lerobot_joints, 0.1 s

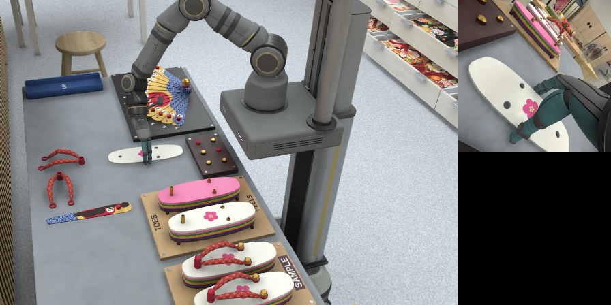R joints 28 51 11 101 39 48 -137, 438 -16 -1, 0 1 -100, 7 100 1, 81, tips 13 -9 104, 18 87 105, 3 88 105. Torso joints 589. Base. Camera 645 1297 984, -28 -75 -60, -95 31 5
{"j1.pos": 27.5, "j2.pos": 50.8, "j3.pos": 11.0, "j4.pos": 100.5, "j5.pos": 38.5, "j6.pos": 47.9, "j7.pos": -136.7, "grip.pos": 100, "thumb_x.pos": 12.8, "thumb_y.pos": -9.4, "thumb_z.pos": 103.6, "index_x.pos": 17.9, "index_y.pos": 86.9, "index_z.pos": 105.0, "middle_x.pos": 3.0, "middle_y.pos": 88.2, "middle_z.pos": 105.2, "t1.pos": 588.9, "forward.pos": 0.0, "left.pos": 0.0, "turn_left.pos": 0.0}

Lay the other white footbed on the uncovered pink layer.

{"j1.pos": 27.5, "j2.pos": 50.8, "j3.pos": 11.0, "j4.pos": 100.5, "j5.pos": 38.5, "j6.pos": 47.9, "j7.pos": -136.7, "grip.pos": 92, "thumb_x.pos": 12.7, "thumb_y.pos": -4.5, "thumb_z.pos": 104.6, "index_x.pos": 17.9, "index_y.pos": 83.6, "index_z.pos": 105.4, "middle_x.pos": 3.0, "middle_y.pos": 82.9, "middle_z.pos": 105.0, "t1.pos": 588.9, "forward.pos": 0.1, "left.pos": 0.0, "turn_left.pos": 0.0}
